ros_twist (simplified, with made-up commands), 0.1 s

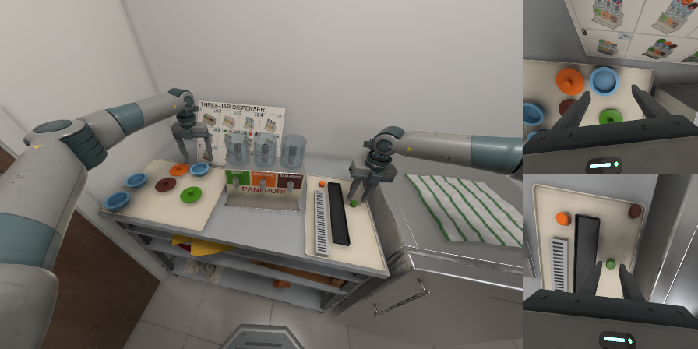R 599 -355 50, 0 0 -100, -16 -99 0, 41. L 767 311 101, 0 -1 -100, 4 -100 0, 98. Base. Head 2 42. Camera 140 3 581, 74 3 -67, 4 -100 0

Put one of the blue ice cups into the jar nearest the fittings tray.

right_twist: {linear: {x: -0.001, y: 0.003, z: 0.002}, angular: {x: 0.00, y: 0.00, z: 0.00}}
right_gripper: {position: 0.041}
left_twist: {linear: {x: 0.021, y: 0.026, z: -0.101}, angular: {x: -0.01, y: -0.02, z: 0.45}}
left_gripper: {position: 0.104}
cmd_vel: {linear: {x: 0.000, y: 0.000}, angular: {z: 0.00}}
head: {pan: 0.00, tilt: 0.00}
